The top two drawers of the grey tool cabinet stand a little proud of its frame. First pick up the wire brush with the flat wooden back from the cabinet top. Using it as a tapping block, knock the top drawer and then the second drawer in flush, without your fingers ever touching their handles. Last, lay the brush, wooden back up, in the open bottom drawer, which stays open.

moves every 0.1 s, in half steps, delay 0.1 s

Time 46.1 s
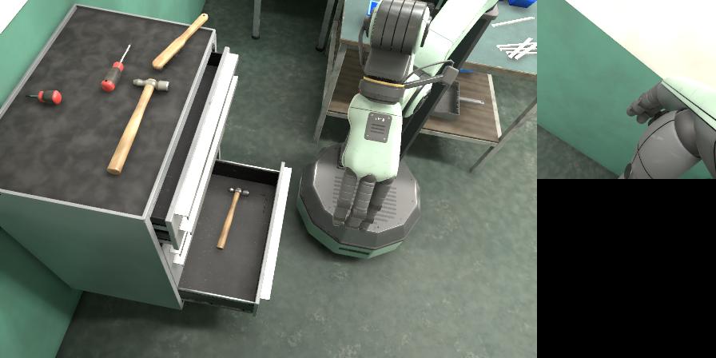C559 R555646335500600500483500402115t519487648i527625649m505626650r484626645e590656405

hold
R493512513t500503501i500496501m500496500r500496500
R479530532498502501500t500507501i500493501m500493500r500493500
R464548551497504503500t500510501i500490501m500490500r500490500
R456560565497504505500t500511500i500490500m500489500r500489500
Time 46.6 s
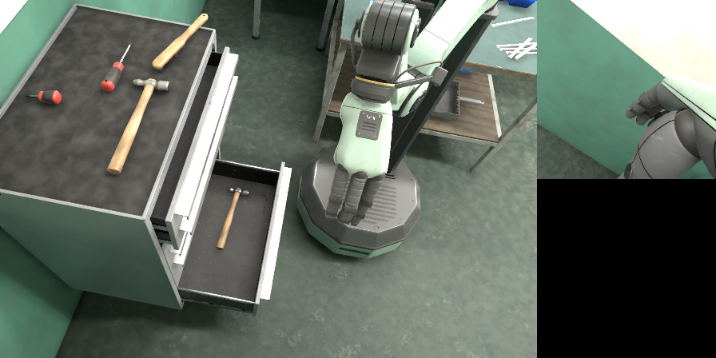C559 R550652341499600499481499402105t520494649i527617650m505619650r484619645e589662411

R454564569495504505500t500510500i500490500m500489500r500489500
R454564569497504503500t500511500i500490500m500489500r500489500
R454566569497504503500t500511500i500490500m500489500r500489500
R454566569497504505500t500512500i500490500m500489500r500489500
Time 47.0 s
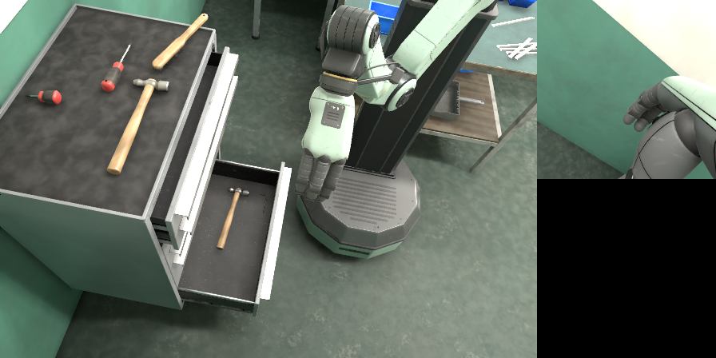C559 R540666357495600495478494403079t520507649i527604650m505605650r484605645e591673426

R453564571497506505500t500511500i500490500m500489500r500489500
R451558570497508503500t500510500i500490500m500490500r500495500
R450554574499512504500t500503500i500498500m500498500r500495500
R448548575500516502500t501515498i500492499m500495499r500496500
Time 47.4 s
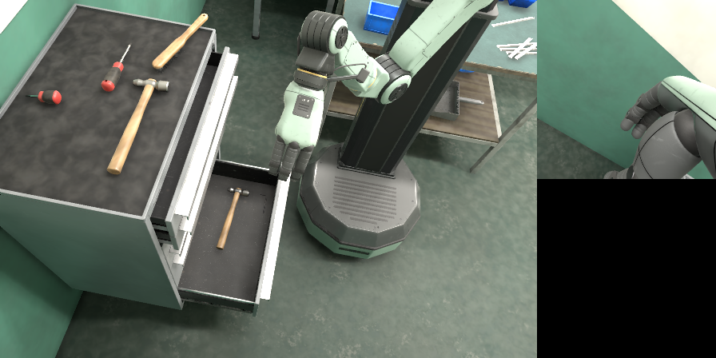C559 R529680373492599493472491404055t520519649i527593650m505593650r484596645e594681439

R445542579500520502500t500499500i500498500m500498500
R444536581500524500500t500499500m500499500
R444528581500530500500t499495501m500500501
R444520583500534498500
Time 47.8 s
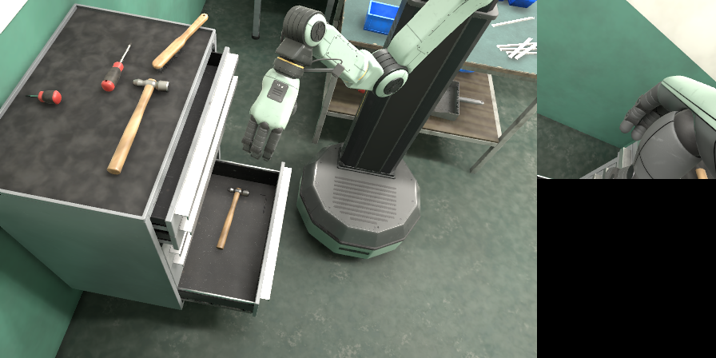C559 R516688391491599494455490411052t520520649i527591650m505592650r484592645e595685449

R445512579500534498500m500499500
R446506575500534498500
R448502573501536496500
R448502573501536496500
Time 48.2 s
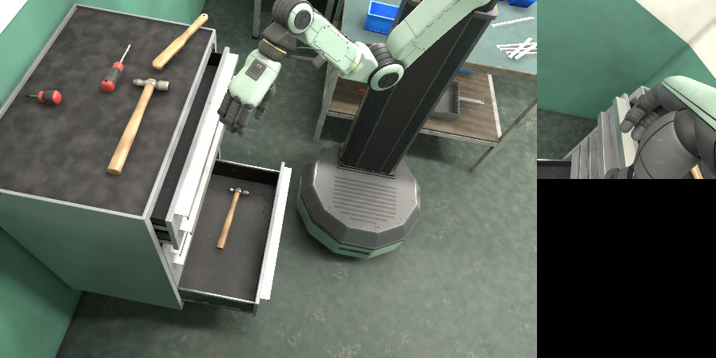C559 R504690409493600496432492427052t519520649i527591650m505591650r484592645e593684454

R449502571500536498500
R449502571500536498500
R448502573501536496500
R448504573499536496500
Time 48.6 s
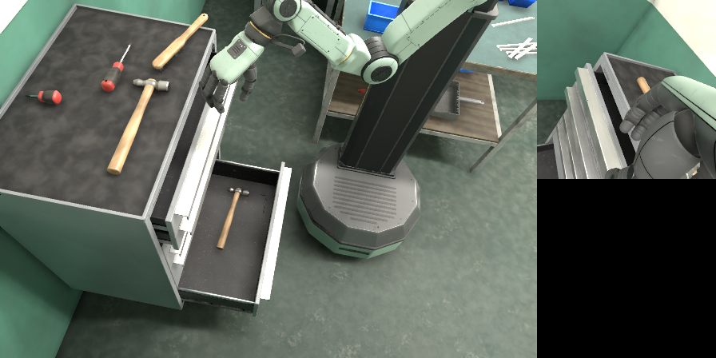C559 R491691427496600497413495451052t519520649i527591650m505591650r484592645e589683459

R446502573499536498500
R448502573498536500500
R449502571498534500500
R449502571499534498500
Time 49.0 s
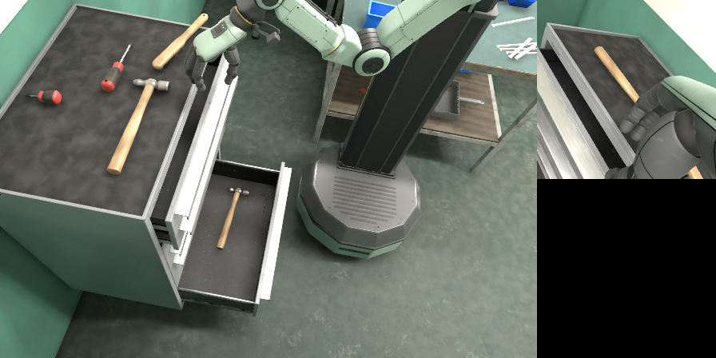C559 R480691444497600496403496477052t519520649i527591650m505591650r484592645e584680463

R448502573499536498500
R449502571498536500500
R449502571498536500500
R448502573498536500500
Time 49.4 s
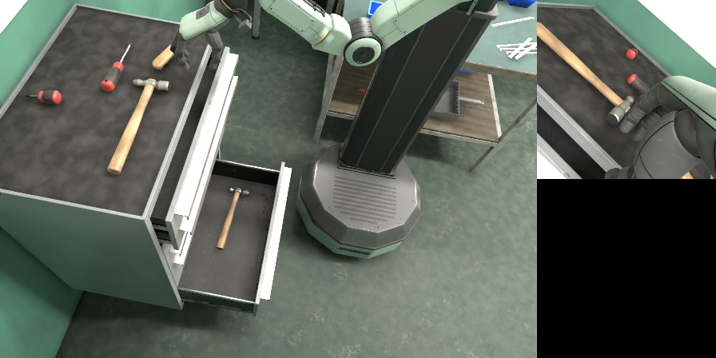C559 R469692459498600495400498501052t519520649i527591650m505591650r484592645e578675467

R448502573498536500500
R449502571498536500500
R452502568498534500500
R457502563498532501500
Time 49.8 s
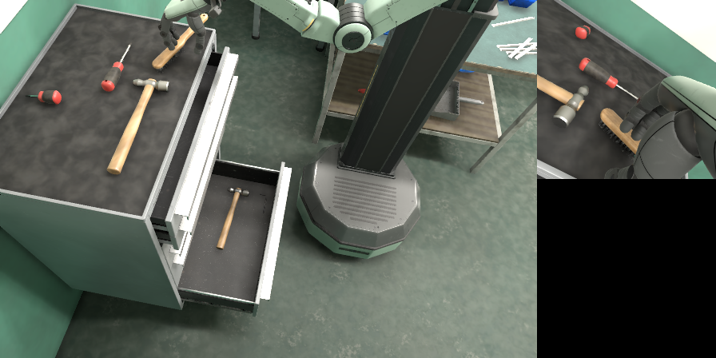C559 R458693475498600493404501528052t519520649i527591650m505591650r484592645e570667471

R464500551500526502500
R475500535500518502500
R485500519500510502500
R494500507
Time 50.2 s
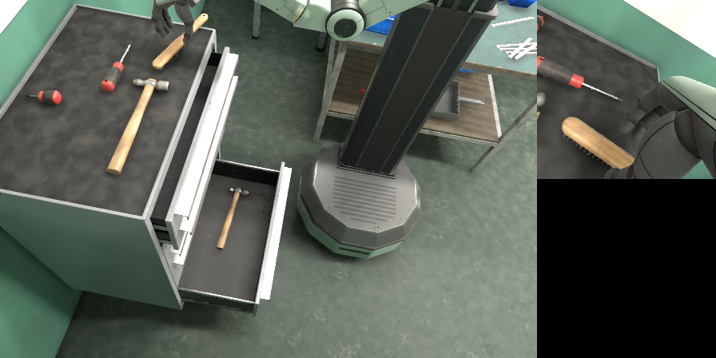C559 R452694484497600491409501542052t519520649i527591650m505591650r484592645e566662474

hold
R500498498
hold
hold
R490516498
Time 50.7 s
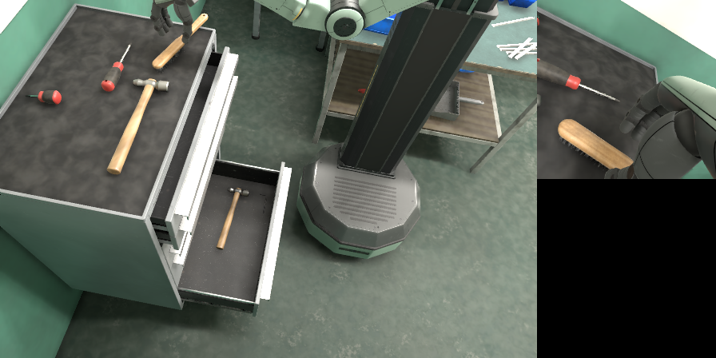C559 R452693484496600492409500542052t519520649i527591650m505591650r484592645e566662474

R480530497
R486540498
R496542499
R502542499
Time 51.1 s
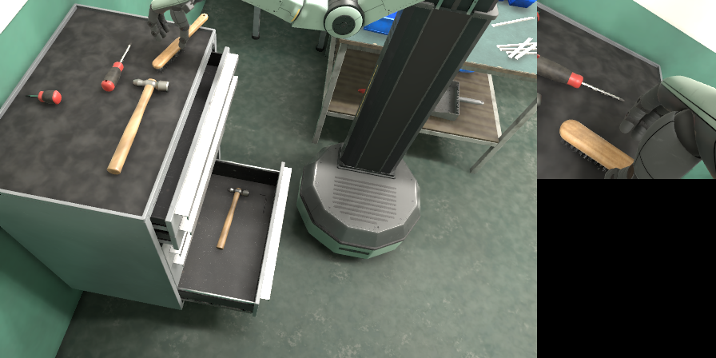C559 R449702483497600492409501542052t519520649i527591650m505591650r484592645e565661474

R500532500
R500518500
hold
hold
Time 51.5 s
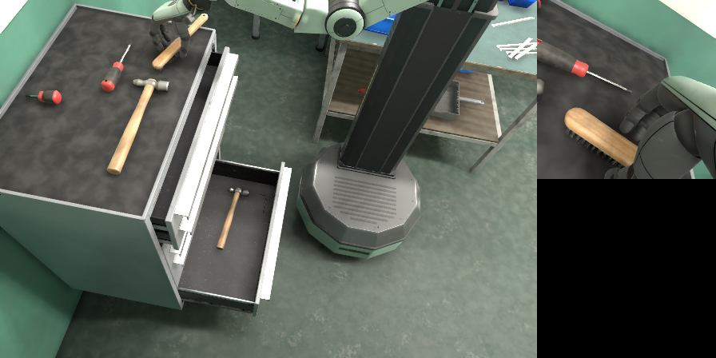C559 R449706483496600492409500542052t519520649i527591650m505591650r484592645e566662473

hold
Rt500503500i500497500m500498500r500498500
Rt500506500i500494500m500495500r500495500
Ri500493500m500495500r500495500
Rt500505500i500493500m500495500r500495500
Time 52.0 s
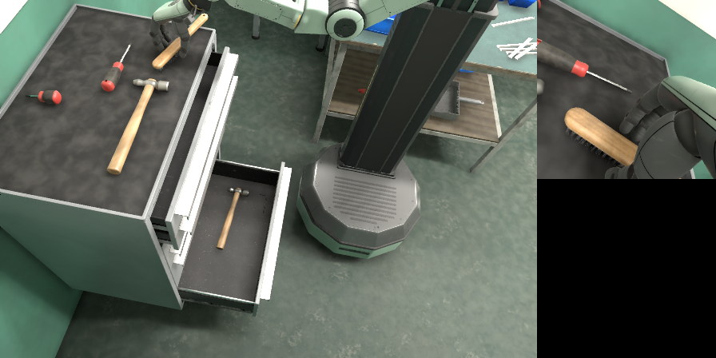C559 R449706483496600492409500542043t519525649i527586650m505587650r484588645e566662473

Rt500505500i500493500m500495500r500495500
Rt500505500i500493500m500495500r500495500
Rt500505500i500493500m500495500r500495500
Rt500505500i500493500m500495500r500495500
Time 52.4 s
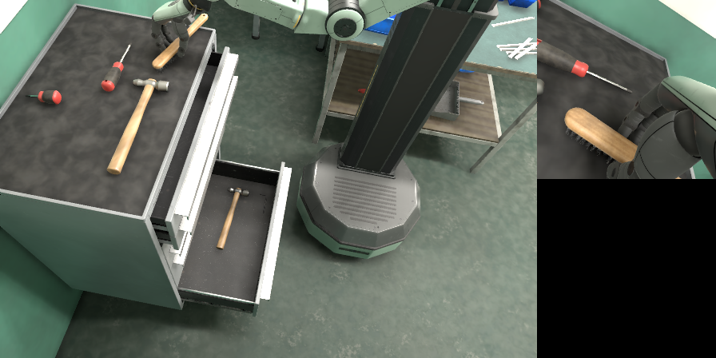C559 R449706483496600492409500542032t519530649i527579650m505582650r484583645e566662473

Rt500501499i500498499m500495500r500495500
Rm500495500r500495500
Rm500495500r500495500
Rt500501500m500495500r500495500
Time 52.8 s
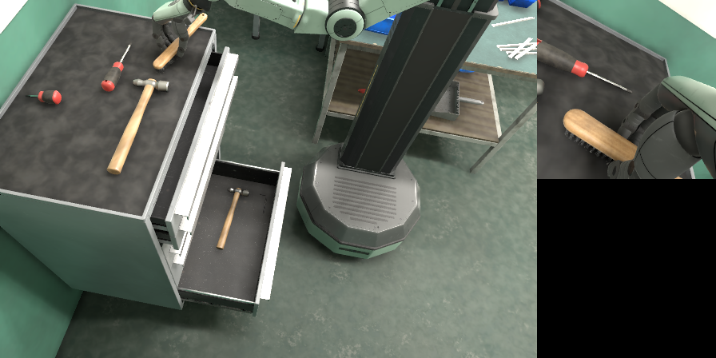C559 R449706483496600492409500542028t519530649i527577650m505576650r484577645e566662473

Rt500506499i500497499m500499499r500495500
Rt501516497i500492498m500498498
Rt502525493i500488496m500496497r500497499
Rt502526492i500486496m500494497r500496498
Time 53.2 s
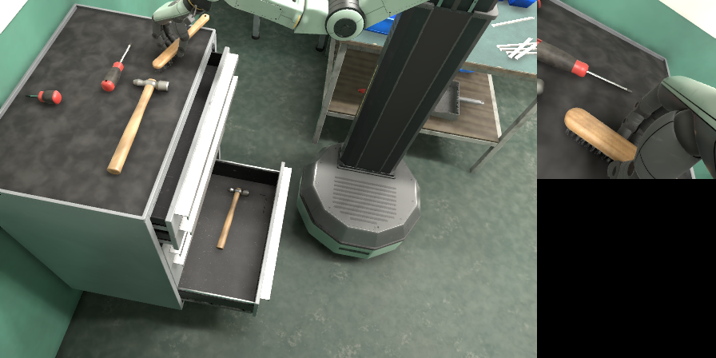C559 R449706483496600492409500542025t520532649i527576650m505575649r484573646e566662473

Rt502526492i499485495m500493497r500495498
Rr500496499
Rt501525493
Rm501493498
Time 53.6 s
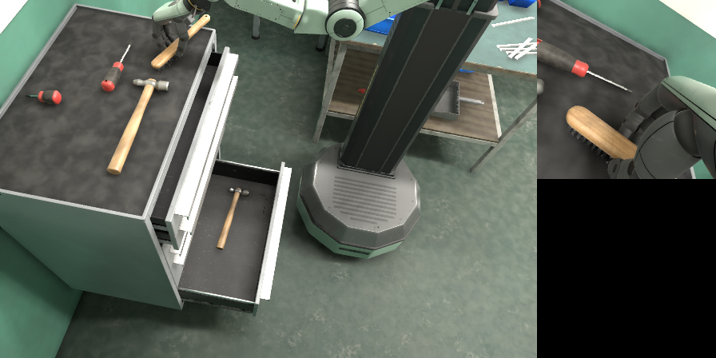C559 R449706483496600492409500542024t520532648i526576650m505574649r483572646e566662473

hold
R500494500
R500472500
R502450500
R502446500
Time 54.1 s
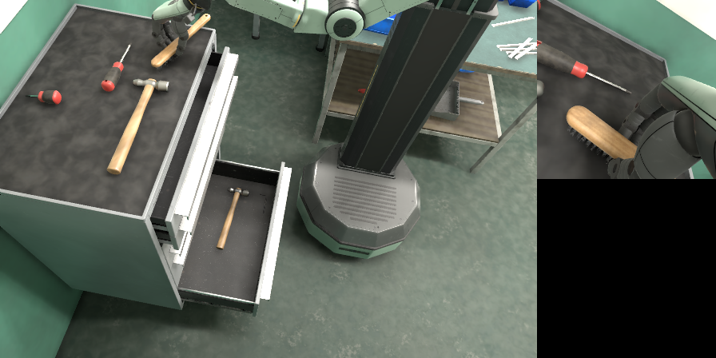C559 R449702483496600492409500542024t520532649i526576650m505574650r483572646e565661474

R500456500
R500476500
Rt500525492r501496498
hold
